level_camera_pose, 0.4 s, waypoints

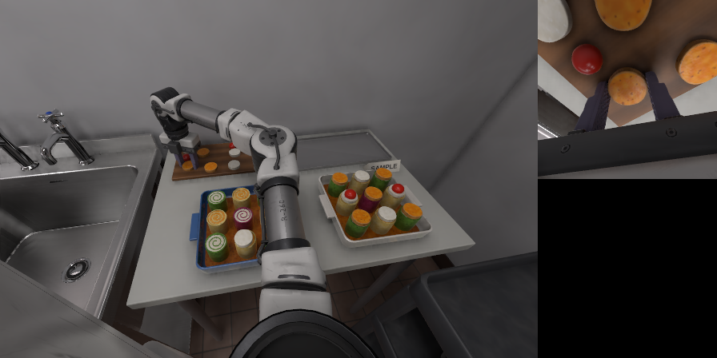R -279 485 557, 0 100 -1, 97 0 -24, 43. Base. Head 22 45. Camera 509, 0 71 71, 100 0 0
R430621389500600499597500476043 B500500500 E500500

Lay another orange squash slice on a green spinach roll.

R431616389501600499597499475041
